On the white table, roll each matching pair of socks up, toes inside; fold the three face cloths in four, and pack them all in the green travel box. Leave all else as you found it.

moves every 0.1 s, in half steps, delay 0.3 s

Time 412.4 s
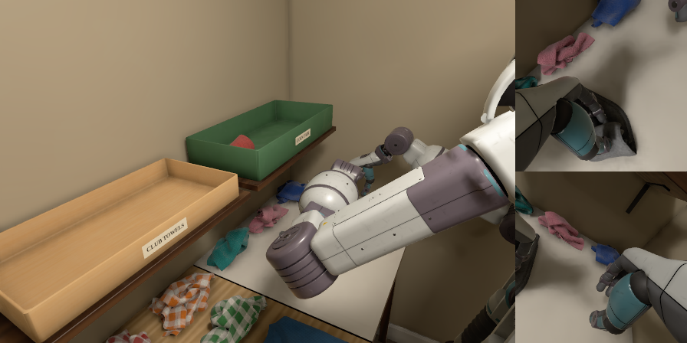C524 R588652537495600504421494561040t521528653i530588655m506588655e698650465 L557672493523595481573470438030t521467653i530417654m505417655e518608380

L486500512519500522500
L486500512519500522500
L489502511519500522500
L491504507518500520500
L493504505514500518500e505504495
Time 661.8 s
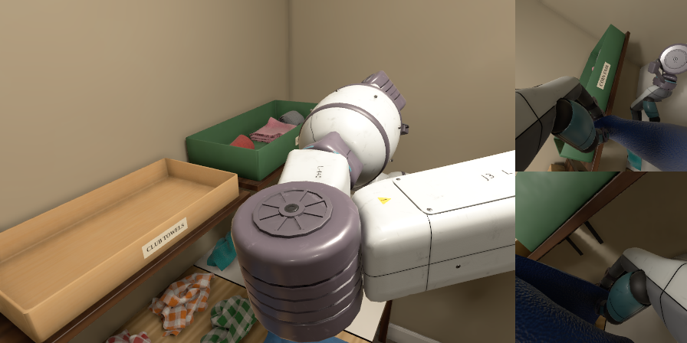C524 R521633466447538424418500557001t522549652i530570654m506570653e676646458 L532581449454587514513523403000t522452652i530431654m506432653e509551313

R515498510509498495500 L496502496504512496500
R524492517513498491500 L495504493506518497500
R530488518515500490500 L495506491507524495500e511494441
R532486522517500490500 L493510491509528493500e514492433
R532486522519500490500 L491510491509528493500
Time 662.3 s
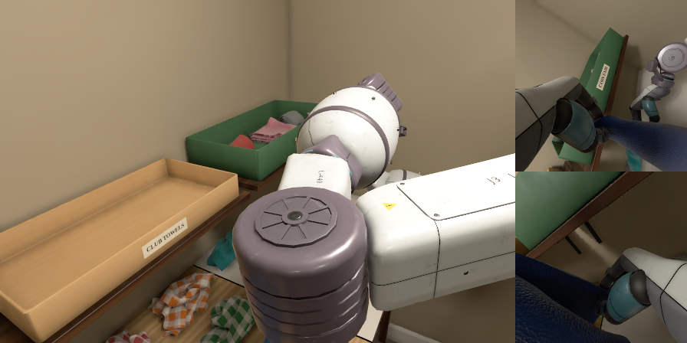C524 R524633467449543425417500556001t522549652i530570654m506570653e678645460 L531581449456588520506525403000t523452652i530431654m506432653e509552308

R532484522519500490500 L491514491509528493500
R530480522519500490500 L489514491507528493500
R528480519521500490500 L489514491507528491500
R528478519521500490500 L489514491507528491500
R528480519521500490500 L489516493507528493500
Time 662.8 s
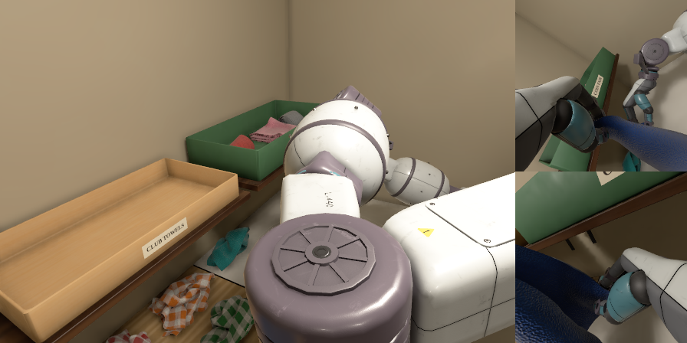C524 R532630473453558434418498557001t522549652i530570654m506570653e683642468 L530584447467588534485531406000t523451652i530431654m506432653e513550294

R526476519521500492500 L489518493507528493500
R524474519523500493500 L491518493505526493500
R522472519523500493500 L489520493505526491500
R522468517525500493500 L487522492505526491500
R522466517525500493500 L485526494503528490500t500492498
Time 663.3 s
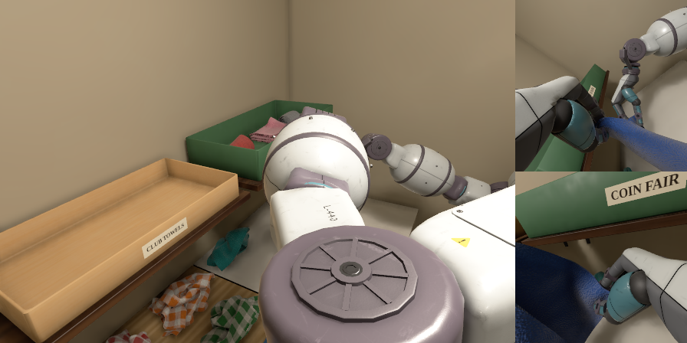C524 R539625478457573447418493556001t522549652i530570654m506570653e686638476 L528588446482587546466538414000t523451652i530430655m506432653e515546287

R522462515525502493500 L487528494503528490500
R520458516527502493500 L489528495503528490500
R520458515529502493500 L489530495501528490500i499508497m500501500
R518454514529502495500 L489530495501528490500e499540524
R518452514529502495500 L486534496501530490500
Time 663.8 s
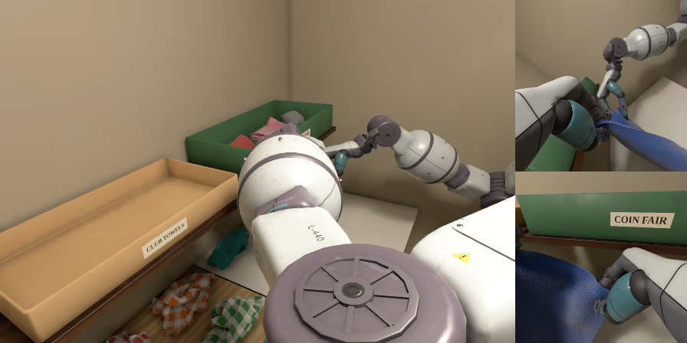C524 R545617483462585465418486555000t522549652i530570654m506570653e687633484 L525594444500586551450544425000t523450652i530430655m506432653e516553287

R517450512529502495500 L486534496501528490500i500509497
R513460510525502497500 L488530497499524492500
R509470507518502498500 L492522497499516494500
R505482505 L496510498498508498500
R504492500504500498500
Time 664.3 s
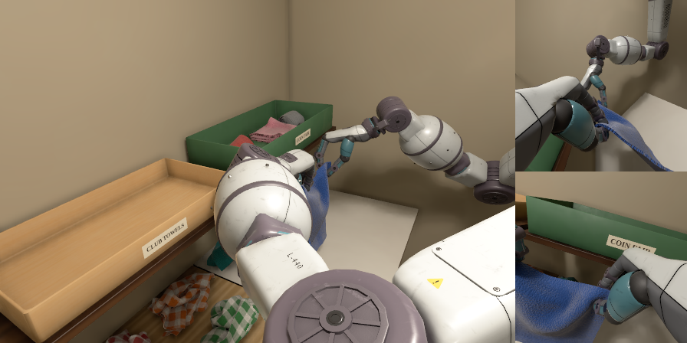C524 R549605487465593488418476552000t522549652i530570654m506570653e685626492 L523602443519585550438549439000t523450652i530430655m506433653e516563294

hold
hold
hold
hold
hold
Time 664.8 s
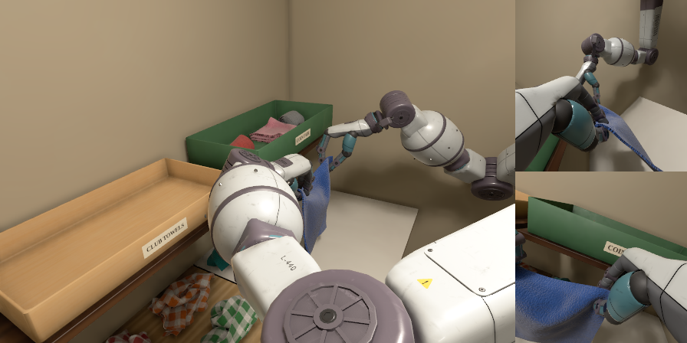C524 R550603488465593492418474552000t522549652i530570654m506570653e684625493 L522603443521585548436550441000t523450652i530430655m506433653e516564295

hold
R494508497 L494508497502496500500
R489518495 L489518493502492502500
R485532492 L486532486504486502500
R485536490500502502500 L484538486505482505500
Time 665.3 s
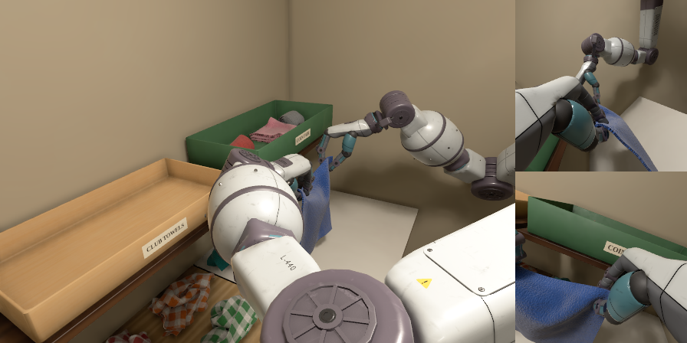C524 R550603488465593492418474552000t522549652i530570654m506570653e684625493 L522603443521585549437550441000t523450652i530430655m506433653e516565295

R489542491 L489544487506482503500e514508469
R495546493498502500500 L495544491504486502500
R502548496498502498500 L503546494502490500500
R507548495498504498500 L509548495500492500500
R515540492498504498500 L515540492500496500500
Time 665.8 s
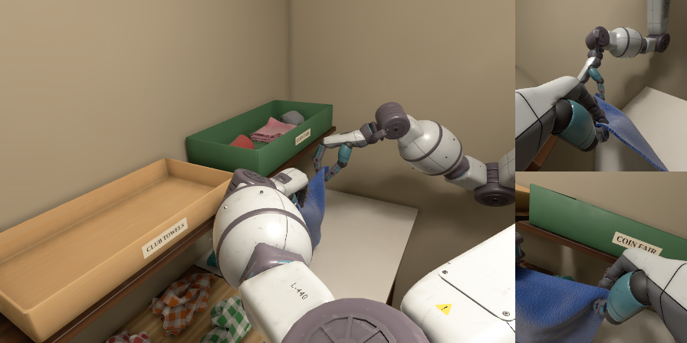C524 R547613486465593492419474552000t522549652i530570654m506570653e685629489 L518613440512584554444550434000t523450652i530430655m506433653e519567288

R522528486498506496500 L522528486500502502500
R533518480500506496500 L531520479500508500500
R539516474500508496500 L539516474500512500500
R543516473499508494500 L543516473500512500500e508498485
R543514473499508494500 L543512475500512500500
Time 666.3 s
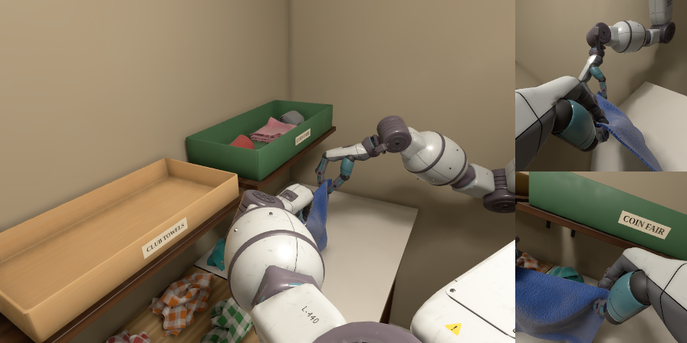C524 R551622483467594492420477556000t522549652i530570654m506570653e691633484 L523622437511584554444550434000t523450652i530430655m506433653e521570285

R541510475499506494500 L539512474498512500500
R539516474499506492500 L539516474498512498500
R537512476499506492500 L539512476498510498500
R537514476499506492500 L537514476498508498500
R537518478499506492500 L537518476
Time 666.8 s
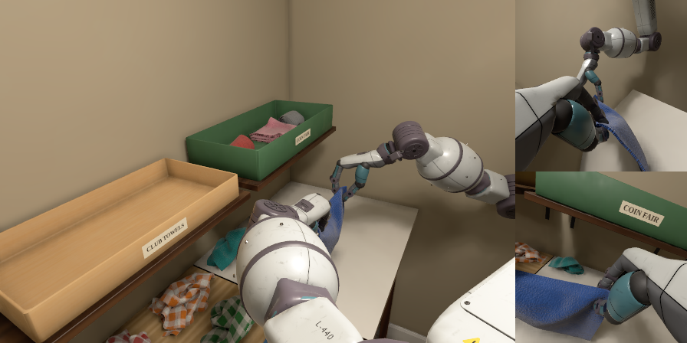C524 R562625477471595493423481561000t522549652i530570654m506570653e698635480 L533625431517584552438550440000t523450652i530430655m506433653e523571281

R535520478499506492500 L535522478498504498500e506498487
R533526478501504490500 L533526480496504498500
R529530479499504492500 L530528481496502496500
R522526484499504494500 L524526485
R517520490499502494500 L517522490498502498500
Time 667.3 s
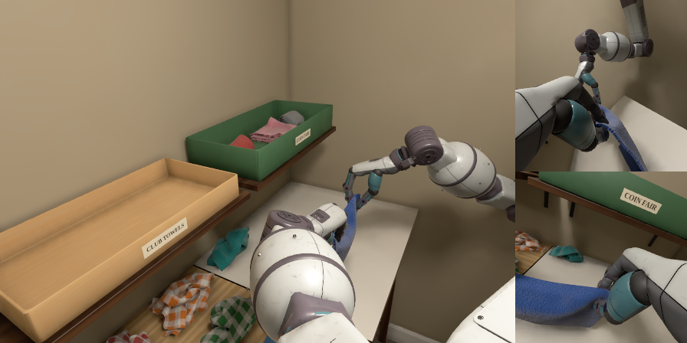C524 R571630471477597494425486565000t522549652i530570654m506570653e703637476 L542630425520584550436550442000t523450652i530430655m506433653e525571278

R509510495 L509510495
hold
hold
R500500500 L500500500
hold
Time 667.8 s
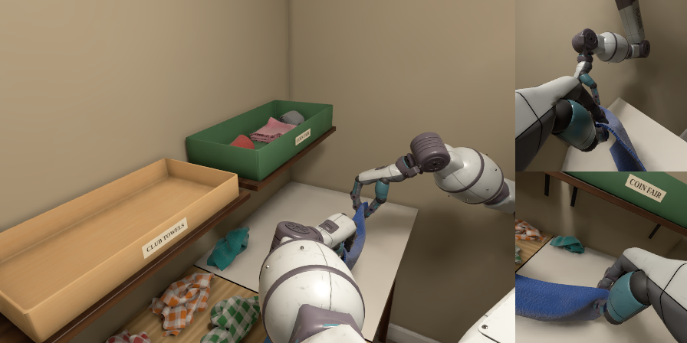C524 R575634468480598494426490566000t522549652i530570654m506570653e706638474 L546634423522585549436550442000t523450652i530430655m506433653e526572276

hold
hold
R502506500 L508504497498496500500
R504510500 L517510494498494500500
R510518499500498498500 L527518489496490500500
R512522497 L534520486494488499500
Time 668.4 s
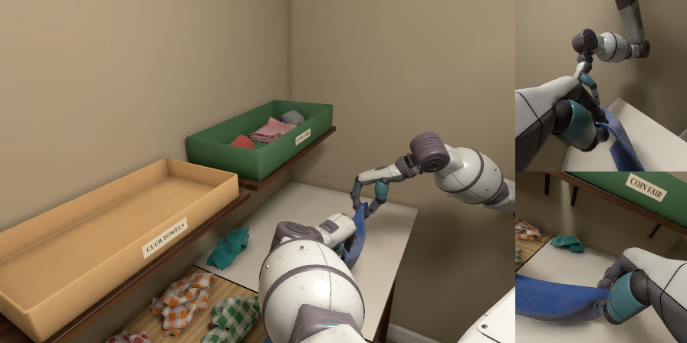C524 R575635468481598494426490566000t522549652i530570654m506570653e706638473 L547635422522585548437550441000t523450652i530430655m506433653e526572276

R515526496500498496500e524494505 L536524484494486501500
R515528496498496496500e524494505 L536526486496488502500
R517530496498496496500e528494503 L534528488496488502500
R519532496498496496500 L534532488494488499500
R521530492500496498500 L532532488494490497500
